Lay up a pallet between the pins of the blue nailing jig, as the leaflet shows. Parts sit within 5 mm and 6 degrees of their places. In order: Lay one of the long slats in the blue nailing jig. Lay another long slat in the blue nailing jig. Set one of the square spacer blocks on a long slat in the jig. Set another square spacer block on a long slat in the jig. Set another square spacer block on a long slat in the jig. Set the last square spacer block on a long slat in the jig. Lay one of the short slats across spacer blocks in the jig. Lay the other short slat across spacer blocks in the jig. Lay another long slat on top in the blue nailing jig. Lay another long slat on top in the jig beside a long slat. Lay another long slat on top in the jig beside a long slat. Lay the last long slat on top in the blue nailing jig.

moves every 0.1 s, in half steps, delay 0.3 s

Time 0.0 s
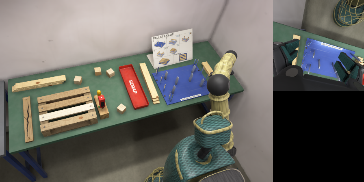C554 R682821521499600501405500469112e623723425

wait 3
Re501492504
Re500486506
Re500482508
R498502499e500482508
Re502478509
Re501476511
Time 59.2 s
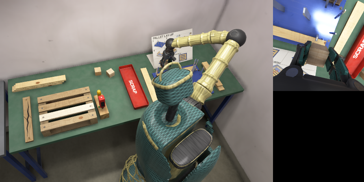C554 R588845572500600500405500469054e672720517

hold
hold
hold
R500502500
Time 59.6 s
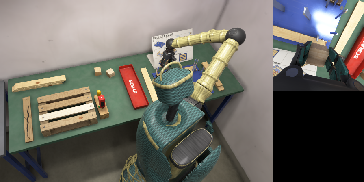C554 R588845572500600500405500469054e670719517

R497508498
R495518496
R495528496
R498538499500498500500e493518520
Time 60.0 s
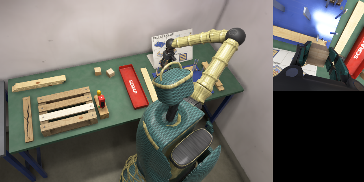C554 R588846572500600500405500469054e670719517

R500546500e493524522
R501554498e489526524
R500560497e486528529
R498562496e485530531
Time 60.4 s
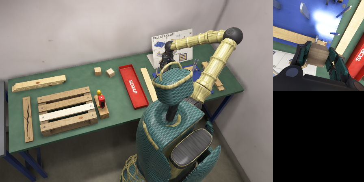C554 R588854572500600500405500468054e668722522

R500556497e485528527
R501546498e490524520
R500530497
R500518497500500500536
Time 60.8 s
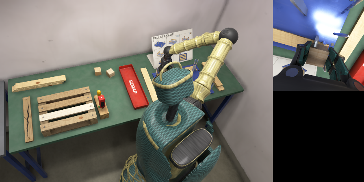C554 R588868572500600500405500468054e664728528

R500508497
hold
hold
R498498499
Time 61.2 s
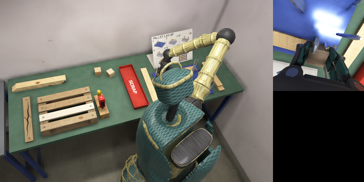C554 R588873572500600500405500468073e663731530

R492500497
R486504495
R481506499
R479506502
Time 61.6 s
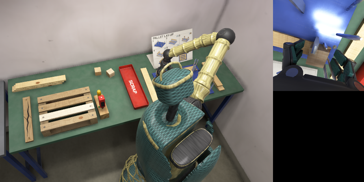C554 R587873572500600500405500468091e662731530

R480504510e489510512
R482502514
R484498511
R486498502
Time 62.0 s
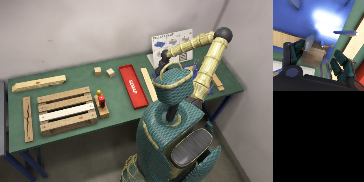C554 R583874573500600500405500468091e658732533

R490498497
hold
hold
R500500500500500500481
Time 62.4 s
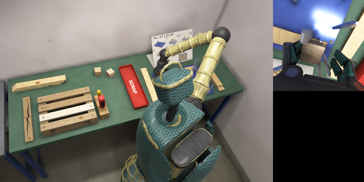C554 R581874574500600500405500468091e656732534

hold
hold
hold
hold
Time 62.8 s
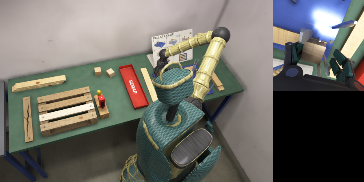C554 R581874574500600500405500468071e656732534

hold
R501490498
R503478500
R500456500e519486481
R500440500e523480475
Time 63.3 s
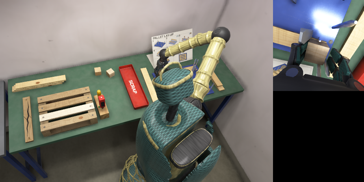C554 R581874574500600500405500468072e657732534

R500434500e521474471
R498436499e517474473
R494452498
R488470499
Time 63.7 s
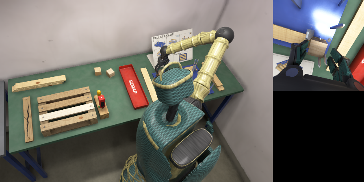C554 R581862574500600500405500468072e661727529

R471484499
R450490500500500500503
R427494501e441494529
R410494501e427494535
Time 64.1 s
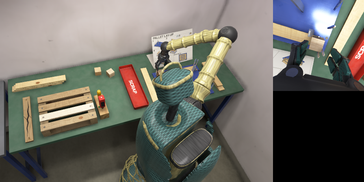C554 R578854574500600500405500468072e660723527

R399496502500502500500e412490535
R394496502500502500504e403490533
R390496501500502500500e403494530
R390496501500502503500e404496526
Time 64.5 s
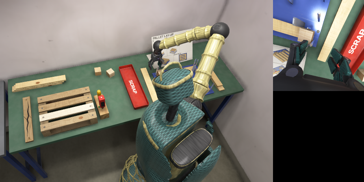C554 R560853574500600500405500469075e644721534

R390498501500502503500e403498523
R392498502502502501500e406502520
R392498502502504501500
R390500501
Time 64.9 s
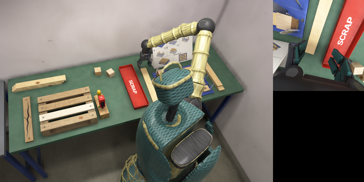C554 R536853574501600500405501470079e622720539

R390498501500502503500e410512511
R392498502500502503500e414516509
R393500503e411518506
R390502504502502501500e409520502
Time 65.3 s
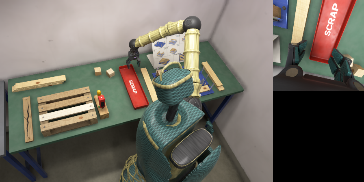C554 R512853574501600500404501472079e601721542

R392502502502504501500e410524501
R392504502e411526499
R393506503502502501500e411530496
R393510500e412536495
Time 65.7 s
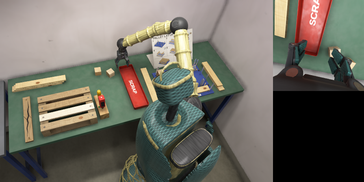C554 R489853574501600500403501474079e581726543

R393514500502502501500
R393520503
R398528504502502501500
R407534501e421558489
